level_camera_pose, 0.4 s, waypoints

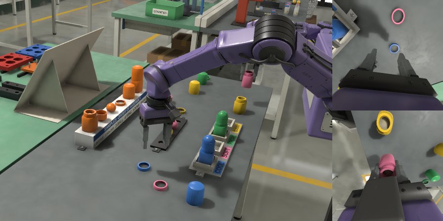R 402 560 1592, 0 100 0, -97 0 24, 41. L 19 590 1031, 1 100 0, -93 1 -37, 60. Base. Camera 682, 4 42 90, 100 -9 0
R601640648500600500403500524041 L505648508501600500407501463060 B500500500

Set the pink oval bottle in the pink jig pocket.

R584634608500600500404500528035 L498658506500600500407500463060
